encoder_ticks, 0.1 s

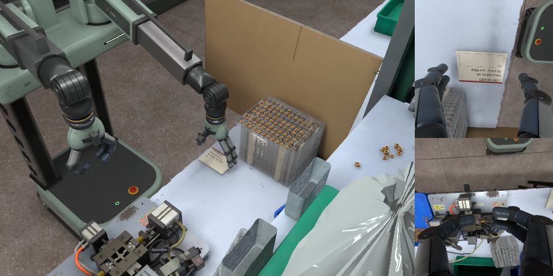R joints 12 98 140 0 -98 -102, 592 -282 272, 0 0 -100, 0 100 0, 26, tips 0 -22 129, 12 21 131, -12 21 130. L joints -6 76 207 0 -76 6, 659 110 46, 1 0 -100, -100 0 -1, 126, tips 0 73 146, 12 -71 147, -12 -72 147. Torso joints 678. Camera 1249 -600 1034, -47 53 -71, 75 66 -1
2181,3164,140,2049,930,890,26,0,-22,129,12,21,131,-12,21,130,1983,2918,207,2046,1185,2112,126,0,73,146,12,-71,147,-12,-72,147,678

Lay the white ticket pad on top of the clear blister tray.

2181,3164,140,2049,930,890,27,0,-22,129,12,21,131,-12,21,130,1982,2905,210,2044,1195,2114,126,0,72,145,12,-71,146,-12,-72,146,678
